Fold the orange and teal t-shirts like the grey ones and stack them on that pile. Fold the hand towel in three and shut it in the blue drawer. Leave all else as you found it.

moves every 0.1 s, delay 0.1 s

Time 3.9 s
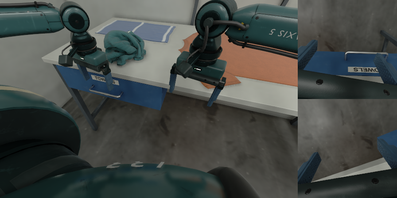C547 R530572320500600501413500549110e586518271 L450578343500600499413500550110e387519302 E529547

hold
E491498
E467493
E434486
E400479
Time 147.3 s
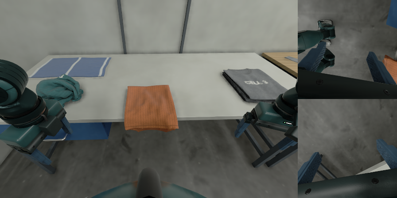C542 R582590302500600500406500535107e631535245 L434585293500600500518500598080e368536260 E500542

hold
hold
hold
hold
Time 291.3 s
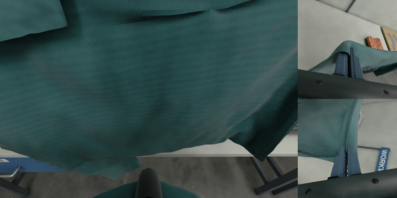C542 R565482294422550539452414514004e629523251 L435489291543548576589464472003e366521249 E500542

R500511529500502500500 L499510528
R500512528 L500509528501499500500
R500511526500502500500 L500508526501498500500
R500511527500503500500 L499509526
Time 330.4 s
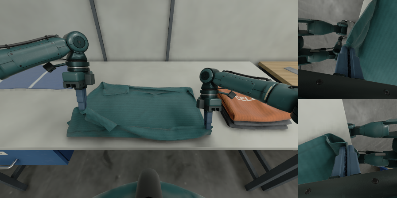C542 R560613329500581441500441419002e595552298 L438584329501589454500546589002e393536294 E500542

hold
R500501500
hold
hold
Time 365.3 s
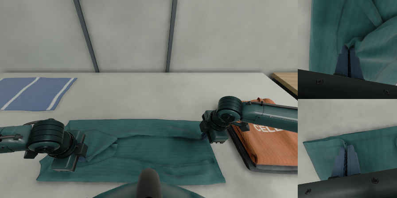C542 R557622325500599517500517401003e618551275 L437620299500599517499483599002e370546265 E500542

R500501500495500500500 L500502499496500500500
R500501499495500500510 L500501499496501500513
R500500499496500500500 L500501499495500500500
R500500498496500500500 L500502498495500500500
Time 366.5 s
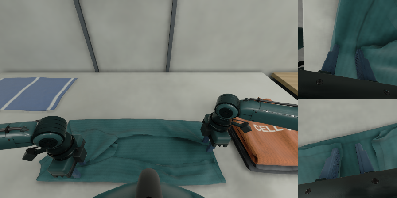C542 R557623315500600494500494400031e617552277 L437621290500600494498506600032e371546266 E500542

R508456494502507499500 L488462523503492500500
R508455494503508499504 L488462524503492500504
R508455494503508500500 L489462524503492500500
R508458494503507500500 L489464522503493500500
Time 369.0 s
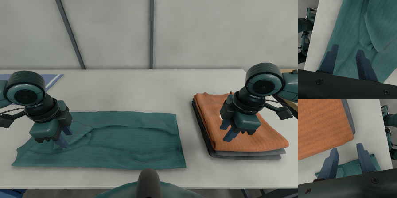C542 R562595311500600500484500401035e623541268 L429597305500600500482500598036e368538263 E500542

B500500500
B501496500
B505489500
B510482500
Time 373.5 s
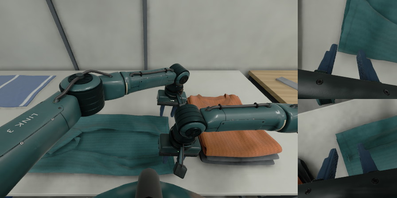C542 R517614297493600500400493500038e596557296 L517614347493600500400493500039e459548307 E500542

hold
hold
R503518499 L500518501
R505533498 L501533502
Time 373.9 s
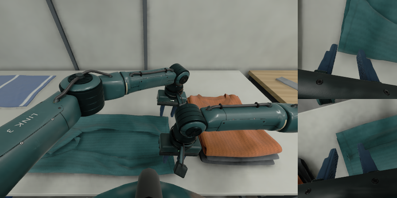C542 R517614297493600500400493500038e596557296 L517614347493600500400493500039e459548307 E500542

R504529498 L501529502
R501515500 L500515501
R500509500 L499509500
R500508500 L500508500
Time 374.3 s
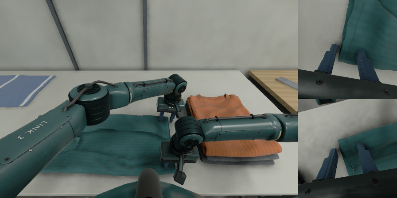C542 R519625296493600500400493500038e597562293 L517625348493600499400493500039e462554305 E500542

R500505500
hold
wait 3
R500502500 L500502501
L500504501
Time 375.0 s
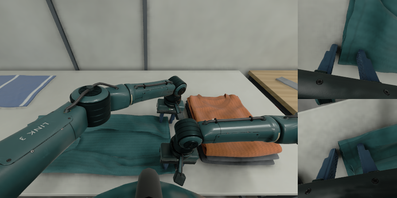C542 R519626296493600500400493500038e597563293 L517627348493600500400493500039e462555305 E500542

R500502500
hold
hold
R499502500500500500496 L499502500500500500496
R498502500500500500490 L498502500500500500490
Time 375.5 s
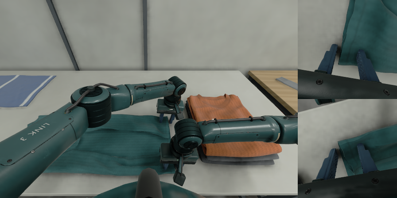C542 R519627297493600500400493500038e597564293 L517627348493600500400493499039e463555305 E500542

R498502500 L497503500
R498502500500500499494 L496502500500500500484
R498502500 L495502500e495497502
R498502500499500499494 L495502500500500500478
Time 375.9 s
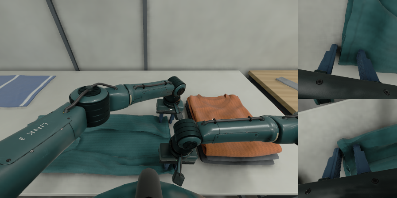C542 R517626297492600500400492499023e596564293 L516627348493600500400493499039e461555305 E500542

R497502500 L497502500
R498503500500500500494 L498503500500500500490
R498503500 L498503500500501500494
R498503500500500499496 L497503500500501500492
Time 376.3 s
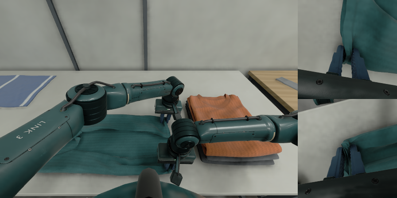C542 R516626297492600500400492499011e595564294 L515627348493600500400493499016e460554306 E500542

R497503500 L497503500
R498503500 L497503500
R497503500 L497503500
R497503500 L497503500
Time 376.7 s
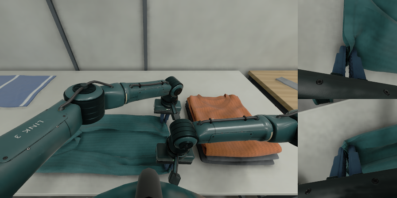C542 R515626297493600500400493499006e594564295 L514627348493600500400493500008e458554306 E500542

R498503500 L497503501
hold
hold
hold
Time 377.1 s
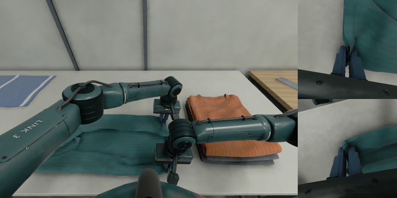C542 R515626297493600500400493499006e593565295 L513627348493600500400493500008e458554307 E500542

hold
R497490500499500496500e490492509 L499490500500500496500
R493477500499500493500e480486516 L497477500500500493500
R485471500500500493495e473485519 L489471501500499493495
R480472499500500495500 L481472500499500495500
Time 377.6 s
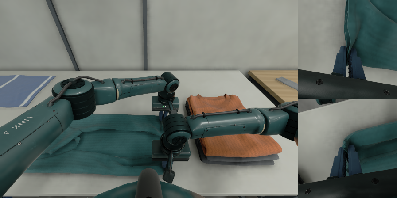C542 R513620296499600500400499499005e589562298 L512621348500600500400500500007e453552308 E500542

R478473500500500496500 L477473500499500496500
R477473501500500496500 L477473500500500496500
R477474500500500496500 L477474500500500496500
R477474499500500496500 L476474500499500496500
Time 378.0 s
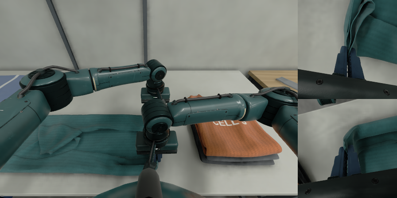C542 R503608296506600500400506499004e576556305 L503609348506600501400506500004e438547309 E500542

R475474500500500496500e465479510 L475474500499500496500
R472474500500500495500e461471509 L473474500500500496500
R471474500500500495500e463467507 L471474500500500497500
R471475499500500496500e464465503 L471475499499500497500e469488492
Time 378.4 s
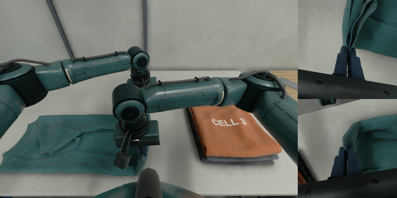C542 R491597296512599500401512499004e561548309 L491597348512599501401512500004e424542308 E500542

R472475500500500496500e464465499 L471475500499500496500
R471474500500500496500e465466496 L471474501499500496500
R471475500500500496500e465472493 L471476500499500496500
R473476500500500497500e468475491 L473477500500500496500
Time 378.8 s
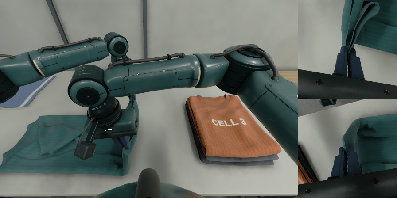C542 R479586296518598500402518499004e545533309 L479586348518598500402518500004e411537304 E500542

R484485499500500498500e482485494 L484485500
R495495499e494495498 L495494500
Re500500500
hold
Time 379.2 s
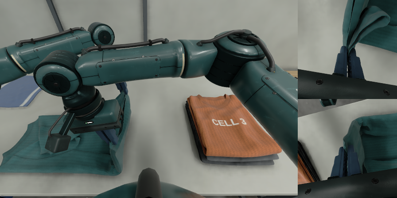C542 R473581296521598500402521500004e536526307 L473581348521598500402521500004e404535301 E500542

hold
hold
hold
hold
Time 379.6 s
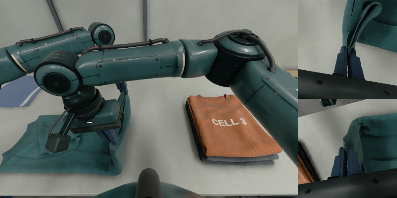C542 R473580296521598500402521500004e536526307 L473581348520598500402520500004e405535301 E500542

hold
hold
hold
hold
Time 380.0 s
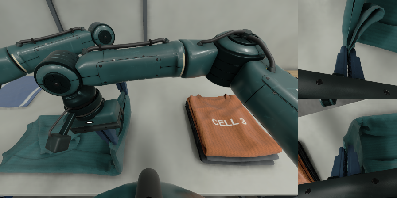C542 R473580296521598500402521500004e536526307 L473581348520598500402520500004e405535301 E500542

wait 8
R501500501
R502500501 L501500500 B500502500
R503500500 L503500500 B500503500
R503500500 L504500500 B500504500
R504500500 L505500500 B500504500
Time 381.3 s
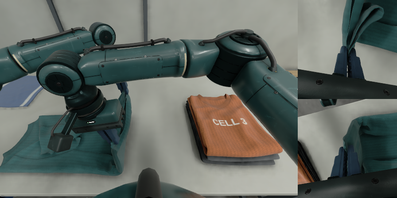C542 R474581296521598500402521500004e537526307 L474581348520598500402520500004e405535301 E500542

R506500500 L506500500 B500505500
R507500500 L506500500 B500506500
R507500500 L507500500 B500508500
R508500500 L508500500 B500509500
